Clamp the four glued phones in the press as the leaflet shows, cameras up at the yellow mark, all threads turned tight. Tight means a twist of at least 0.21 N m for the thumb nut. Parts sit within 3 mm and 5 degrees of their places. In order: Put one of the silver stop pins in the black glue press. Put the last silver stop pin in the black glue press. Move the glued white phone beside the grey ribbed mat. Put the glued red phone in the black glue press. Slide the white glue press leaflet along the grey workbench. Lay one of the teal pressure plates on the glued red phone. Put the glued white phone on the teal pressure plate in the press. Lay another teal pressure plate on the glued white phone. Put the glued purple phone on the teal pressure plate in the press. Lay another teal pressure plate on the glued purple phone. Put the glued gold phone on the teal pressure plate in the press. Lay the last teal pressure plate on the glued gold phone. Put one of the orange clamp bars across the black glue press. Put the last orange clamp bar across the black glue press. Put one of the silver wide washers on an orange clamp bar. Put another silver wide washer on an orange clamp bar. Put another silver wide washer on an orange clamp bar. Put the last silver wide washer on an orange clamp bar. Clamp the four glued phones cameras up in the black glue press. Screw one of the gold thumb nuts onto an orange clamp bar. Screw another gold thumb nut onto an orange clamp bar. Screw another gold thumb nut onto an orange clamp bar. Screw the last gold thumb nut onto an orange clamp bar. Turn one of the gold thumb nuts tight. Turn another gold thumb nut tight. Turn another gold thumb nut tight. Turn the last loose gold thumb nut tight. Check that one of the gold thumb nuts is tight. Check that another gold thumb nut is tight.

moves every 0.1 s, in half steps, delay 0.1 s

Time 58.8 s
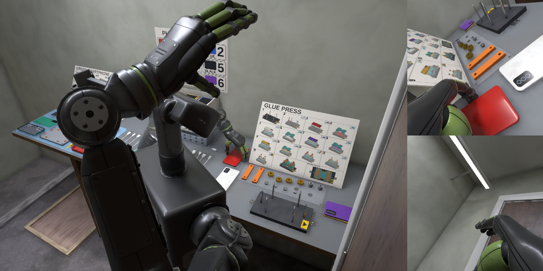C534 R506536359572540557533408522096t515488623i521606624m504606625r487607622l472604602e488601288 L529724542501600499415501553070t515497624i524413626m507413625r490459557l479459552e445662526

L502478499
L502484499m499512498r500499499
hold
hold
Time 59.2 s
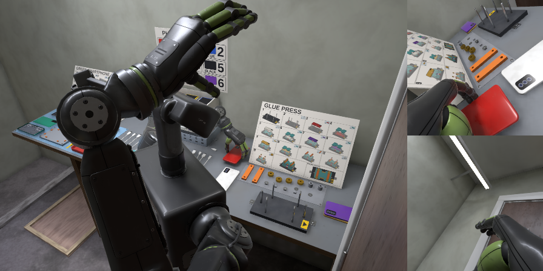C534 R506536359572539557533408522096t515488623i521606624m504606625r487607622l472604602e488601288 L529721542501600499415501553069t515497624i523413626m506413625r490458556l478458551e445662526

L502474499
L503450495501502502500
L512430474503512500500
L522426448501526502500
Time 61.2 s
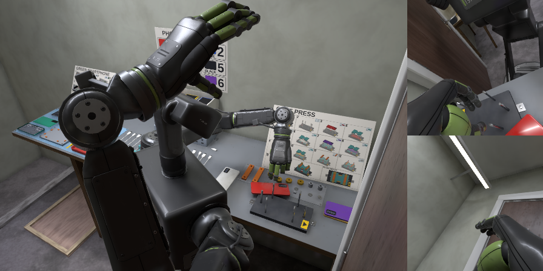C534 R507536359572539557533408522096t515488623i521606624m504606625r487607622l472604602e488601288 L559689467500600500526500597023t515471625i524434625m506432626r490460566l478461559e501657511

Li500505500m500506500
Lt500495500i500506500m500506500
Lt500507500i500494500m500495500
Lt500520500i500481500m500482500
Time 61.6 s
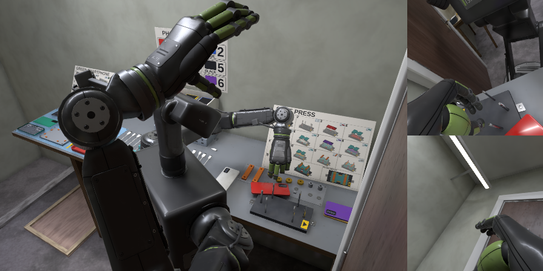C534 R507536358572539557533408522096t515488623i521606624m504606625r487607622l472604602e488601288 L559689467500600500525500597013t515467625i524439626m506438626r490460566l479461560e501657511

Lt500532500i499474501m500470500
Lt500530499i500470499m500475500
Lt500520499i500480499m500481499
hold
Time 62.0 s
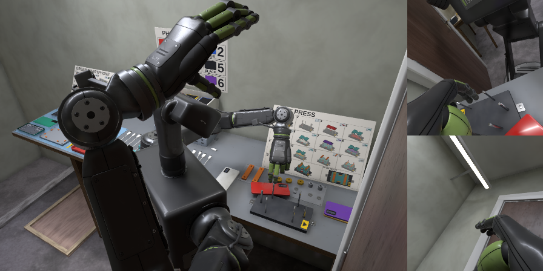C534 R507536359572539557533408522096t515488623i521606624m504606625r487607622l472604602e488601288 L559689467500600500525500597079t515501624i524406626m506407626r490460566l479461560e501657511

hold
hold
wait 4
L497498503
hold
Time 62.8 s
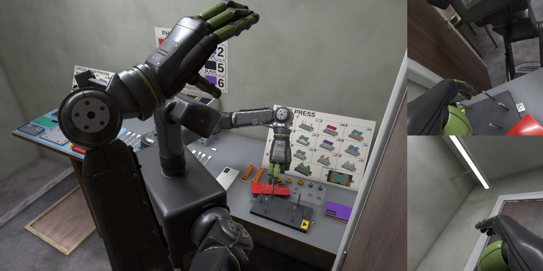C534 R507536358572539557533408522096t515488623i521606624m504606625r487607622l472604602e488601288 L559689467500600500525500597086t515504624i524403625m506403625r490460566l479461560e501657511

hold
hold
L498476501500498500500
L498454501500490500500
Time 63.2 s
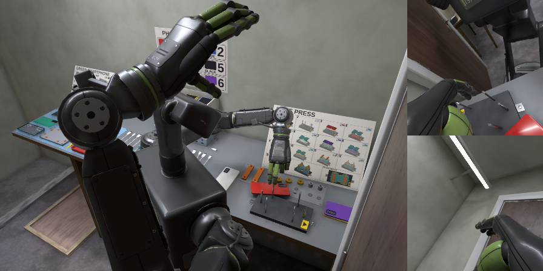C534 R507536359572539557533408522096t515488623i521606624m504606625r487607622l472604602e488601288 L558687467500600500525500597086t515504624i524403625m506403625r490460566l479461560e501657512

L499458506500464500500
L501476510500436500500
L499496514499420498500
L499508514497412500500e427504540
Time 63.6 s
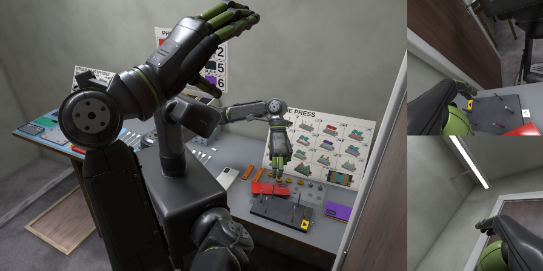C534 R507536358572539557533408522096t515488623i521606624m504606625r487607622l472604602e488601288 L559682469500600501484499599086t515504624i524403625m506403625r490460566l479461560e492656517

L500514516497410500500
L502512514499410498500
L500514513499410498500
L500514513499410498500
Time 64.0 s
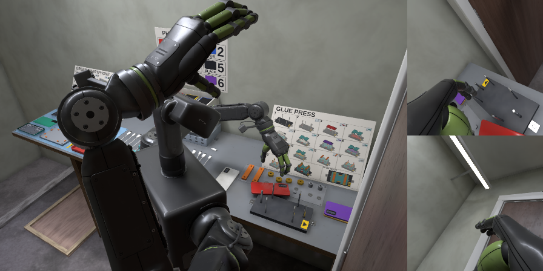C534 R507536359572539557533408522096t515488623i521606624m504606625r487607622l472604602e488601289 L559685472501600500426500567086t515504624i524403625m506403625r490460566l479461560e479655524

L500514513499410498500
L502514512499410498500
L503514513499410498500
L503514513499410498500
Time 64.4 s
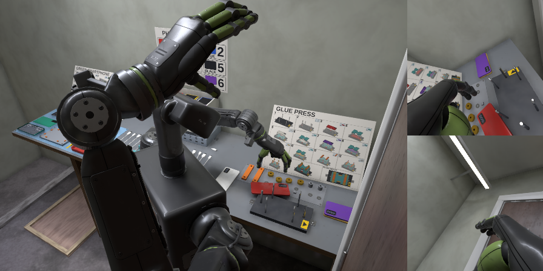C534 R506536359572539557533408522096t515488623i521606624m504606625r487607622l472604602e488601289 L559688475502600500400501507086t515504624i524403625m506403625r490460566l479461560e477656524

L503516513500410500500
L503516513500410500500e559508474
L504514515500408500500e568508466
L504514515501408502500e573494465
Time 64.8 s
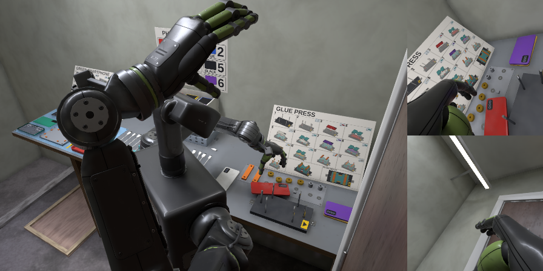C534 R507536359572539557533408522096t515488623i521606624m504606625r487607622l472604602e488601288 L559691477502600500418502443086t515504624i524403625m506403625r490460566l479461560e488658519

L502516514501408502500e573468465
L502516514501410502500e570452462
L502528514501414502500e563452460
L500546513501424502500e550462466
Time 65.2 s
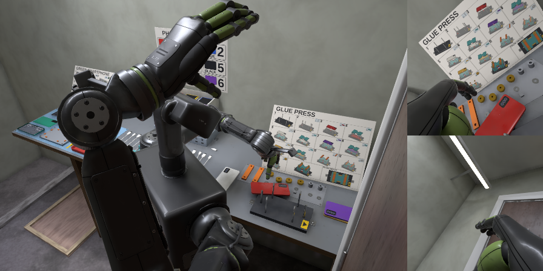C534 R507536358572539557533408522096t515488623i521606624m504606625r487607622l472604602e488601288 L560696480501600502470502405086t515504624i524403625m506403625r490460566l479461560e501650512

L501564510501452502500e537474472
L499578506501480502500e523484481
L500568503e514490488
L501552502e508502494
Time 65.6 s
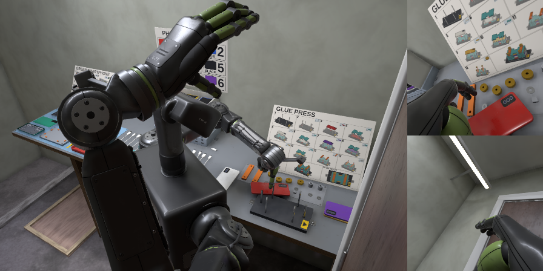C534 R507536358572539557533408522096t515488623i521606624m504606625r487607622l472604602e488601288 L559711481500600503492503400085t512503624i524403625m506403625r490460566l479461560e507646508

L502528499t504501500
Lt505501500
hold
Lt505502500
L503500497t505502500
L506502498494500502500t505503500
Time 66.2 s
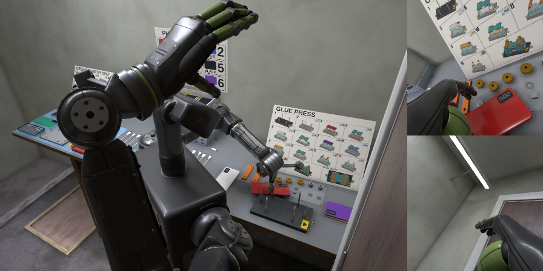C534 R506536359572539557533408522096t515488623i521606624m504606625r487607622l472604602e488601289 L559715482500600503491503400085t513502624i524403625m506403625r490460566l479461560e507647508

L509506498491500505500t506503500
L510518499490500506500
L512528498490500506500t507502500
L510532497t508503500
